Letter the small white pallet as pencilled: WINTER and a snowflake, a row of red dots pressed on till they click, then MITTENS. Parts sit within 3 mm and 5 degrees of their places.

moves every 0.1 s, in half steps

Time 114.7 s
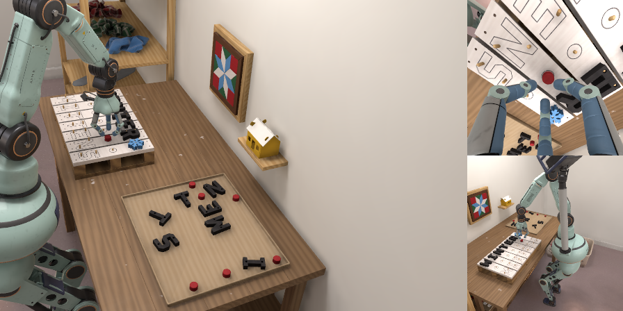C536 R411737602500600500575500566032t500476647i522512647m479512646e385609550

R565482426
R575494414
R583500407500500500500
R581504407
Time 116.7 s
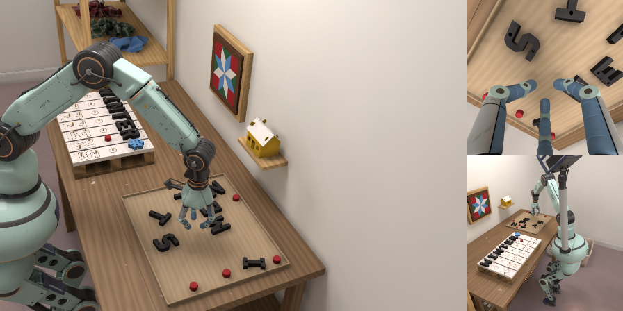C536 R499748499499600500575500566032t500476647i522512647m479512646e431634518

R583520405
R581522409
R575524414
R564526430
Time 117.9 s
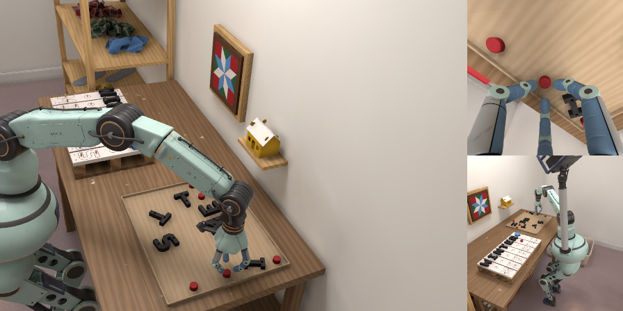C536 R523758472500600500575500566032t500476647i522512647m479512646e446666501

R500526500
R500526500
R500520500
R500512500
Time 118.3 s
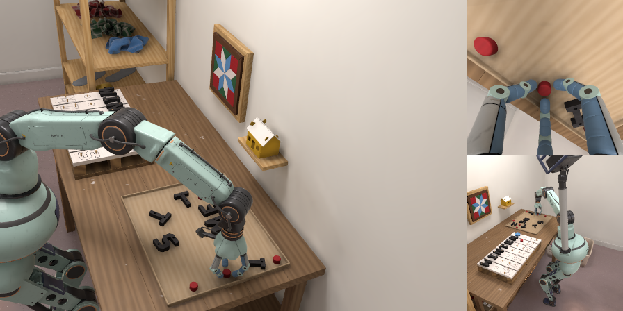C536 R523764472500600500575500566032t500476647i522512647m479512646e447668500

R500506500
hold
hold
Rt500505500i495498500m504498500
hold
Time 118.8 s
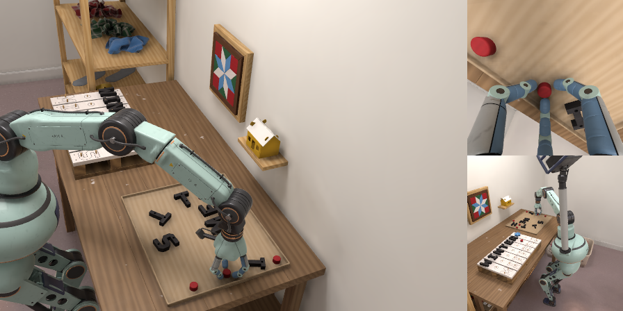C536 R523764472500600500575500566031t500477647i521512647m480512646e447669500

Rt500505500i495497500m504498500
Rt500505500i495497500m504498500
Rt500505500i495497500m504498500
Rt500501500i498499500m501500500
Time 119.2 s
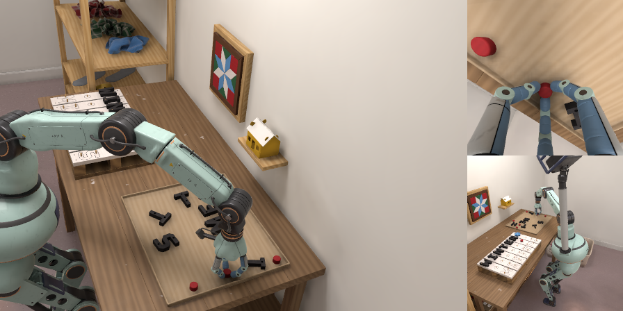C536 R523764472500600500575500566021t500483647i516509648m483510647e447669500

Rt500503498i494497497m505497498
R500502500t500507496i490494494m509494495
Rt500509495i488493493m511493494
Ri489494494
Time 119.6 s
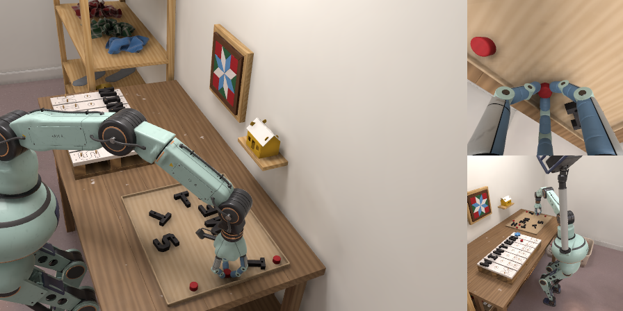C536 R523764472500600500575500566019t500483646i515508647m484509646e447669500

hold
hold
Rt500508497
hold
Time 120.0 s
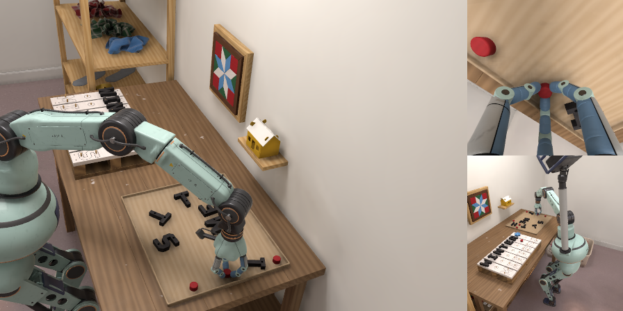C536 R523764472500600500575500566018t500483646i514508647m484509646e447669500

hold
hold
R500498500
R500488500
R500474502
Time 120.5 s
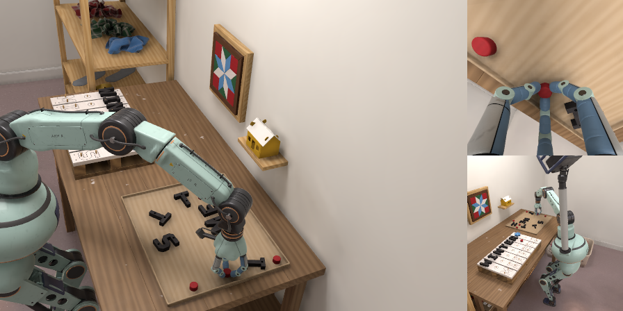C536 R523763472500600500575500566018t500483646i514508647m484509646e447668500

R492460509
R483448521
R462452545
R440460571
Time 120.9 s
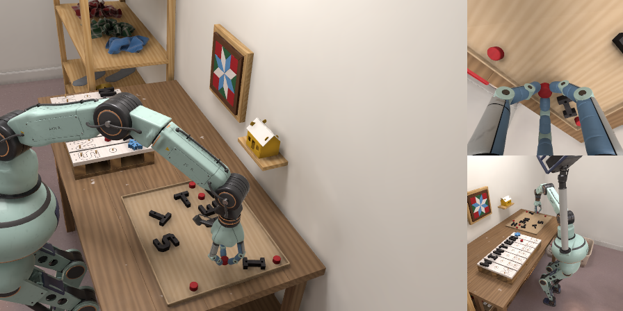C536 R519754477500600500575500566018t500483646i514508647m484509646e443656504

R426468589
R423478594502498502500
R421482596502498502500
R418484597
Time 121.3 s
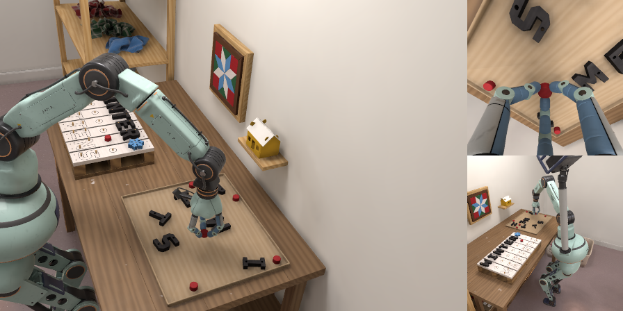C536 R502748497500600500574500567018t500483646i514508647m484509646e432636517

R418484599
R420482598500498502500
R420482598
R423484596
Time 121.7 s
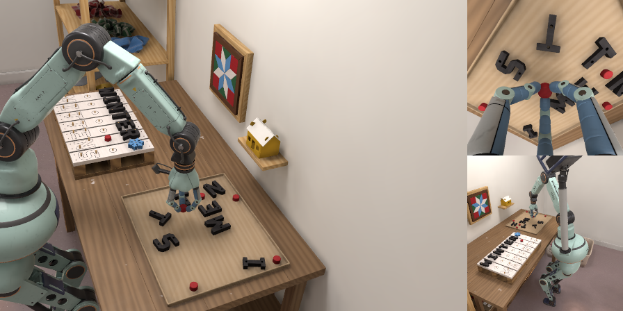C536 R484744519500600499574500567018t500483646i514508647m484509646e419623528

R420484598502498500500
R418484597
R420484598502498502500i491493494
R422484598
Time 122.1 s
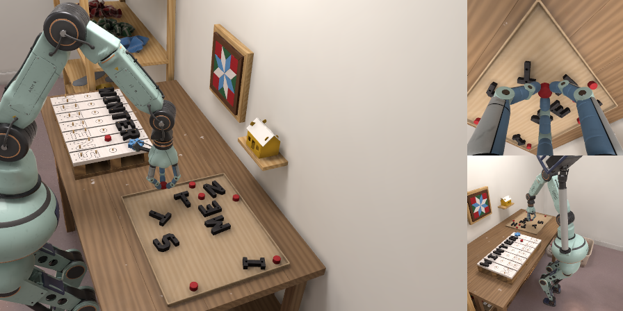C536 R466740541501600499573500568018t500483646i515508646m484509646e405614536

R423484596
R420482598
R420484598502498502500i490495495
R422486598
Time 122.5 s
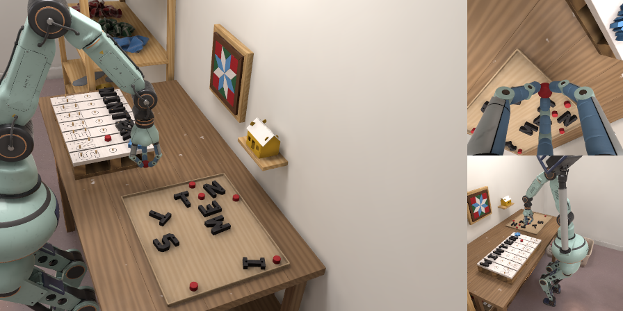C536 R448737562501600499572500569018t500483646i515508646m485509646e393610540

R420488600
R420492600
R422496600502498500500
R422500600
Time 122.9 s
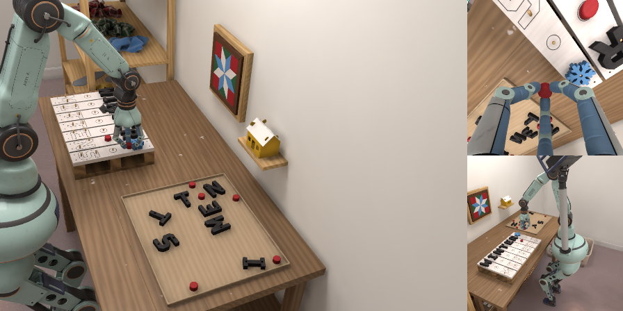C536 R430735584501600499572500570018t500483646i515508646m484509646e387608543

R422502598
R419504602502498502500
R421506602
R422510598
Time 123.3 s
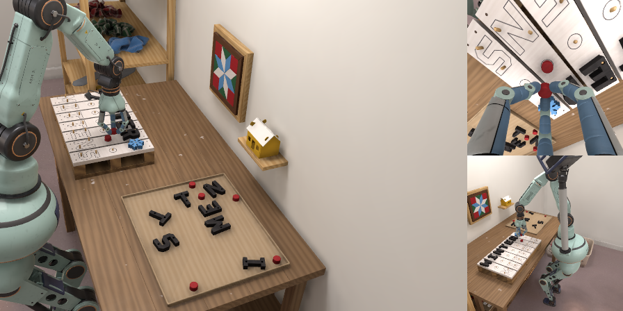C536 R413736605501600499571500570018t500483646i515508646m484509646e385610552

R433516584
R446522570
R468526544i491495496m510493494
R485524521
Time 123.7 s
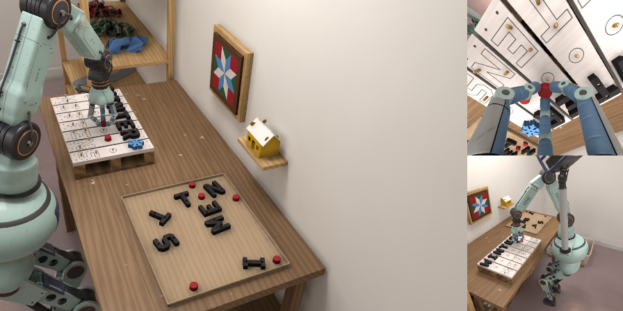C536 R401740620500600500571500570018t500483646i515508646m484509646e385613562

R496514507
hold
hold
hold
